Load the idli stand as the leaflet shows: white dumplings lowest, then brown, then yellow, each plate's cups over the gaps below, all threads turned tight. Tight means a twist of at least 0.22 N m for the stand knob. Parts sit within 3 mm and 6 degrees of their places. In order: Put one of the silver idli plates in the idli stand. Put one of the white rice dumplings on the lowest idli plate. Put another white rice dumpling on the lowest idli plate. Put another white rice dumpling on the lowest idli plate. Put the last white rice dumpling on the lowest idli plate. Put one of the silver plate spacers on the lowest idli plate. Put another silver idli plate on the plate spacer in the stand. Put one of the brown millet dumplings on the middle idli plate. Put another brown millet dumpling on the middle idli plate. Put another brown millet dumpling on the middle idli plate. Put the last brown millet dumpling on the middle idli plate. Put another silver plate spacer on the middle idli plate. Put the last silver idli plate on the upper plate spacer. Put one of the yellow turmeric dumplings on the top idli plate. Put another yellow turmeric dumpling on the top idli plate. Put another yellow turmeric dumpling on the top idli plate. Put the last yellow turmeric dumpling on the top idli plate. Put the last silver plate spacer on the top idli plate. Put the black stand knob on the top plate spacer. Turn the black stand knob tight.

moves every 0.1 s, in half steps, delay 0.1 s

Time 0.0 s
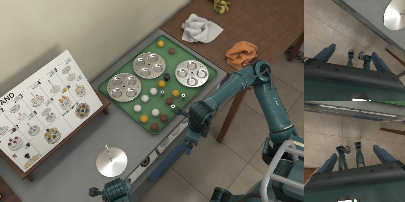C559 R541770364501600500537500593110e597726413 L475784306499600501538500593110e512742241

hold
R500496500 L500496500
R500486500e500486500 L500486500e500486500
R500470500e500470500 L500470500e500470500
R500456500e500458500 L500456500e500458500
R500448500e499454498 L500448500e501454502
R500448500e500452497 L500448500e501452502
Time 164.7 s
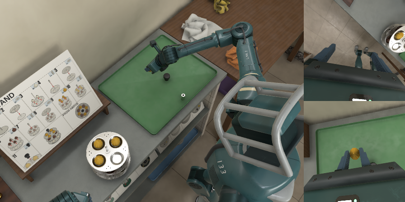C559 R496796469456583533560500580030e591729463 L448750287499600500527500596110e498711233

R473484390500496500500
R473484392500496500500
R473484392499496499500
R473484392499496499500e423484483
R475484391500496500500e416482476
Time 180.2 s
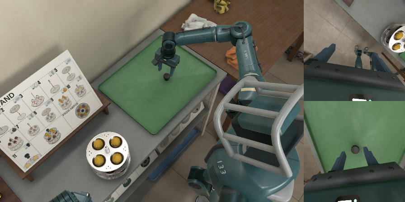C559 R518805472498600496413500550054e591728463 L448750287499600501527500596110e498712233

R504530510
R500510503
hold
hold
hold
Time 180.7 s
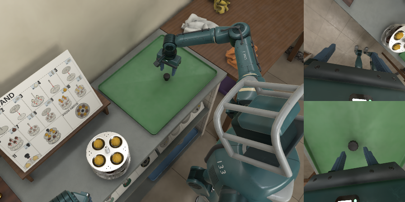C559 R520811476500600500413500549054e590729463 L448750287499600501527500596110e498712233

hold
R496518490500500500497
R494534484500500500492
R494542484e480502499
R496534493e482502500
R497522497e489500499
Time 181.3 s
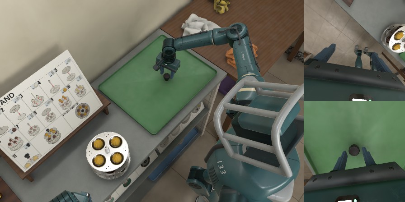C559 R519816473500600500413500549046e587730463 L448750287499600501527500596110e498711233

hold
R500500500
R503500500500500500460
R500500500500500500460
R500500500500500500460
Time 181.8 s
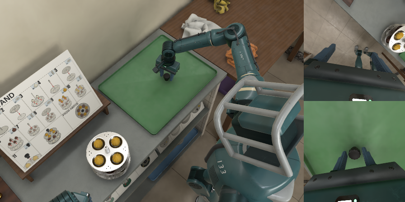C559 R519819473500600500413500549044e586730463 L448750287499600500527500596110e498711233

R500498500500500500465
hold
hold
hold
hold
R497472497
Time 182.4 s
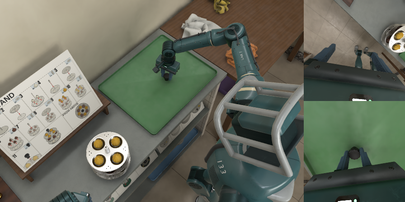C559 R519819473500600500413500549032e586730463 L448750287499600501527500596110e498711233

R493440490500496500500
R483418469500486500500
R473418449500476500500
R461432433500468500500
R456448424500462500500e462478497
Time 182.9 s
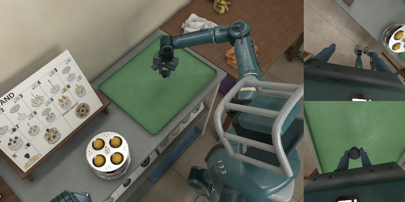C559 R516804467500600500409500541032e588728463 L448750287499600500527500596110e498711233

R455462420500460500500e452476495
R453466418500460500500
R453468418499462499500
R453468421500462500500
R455470420500462500500
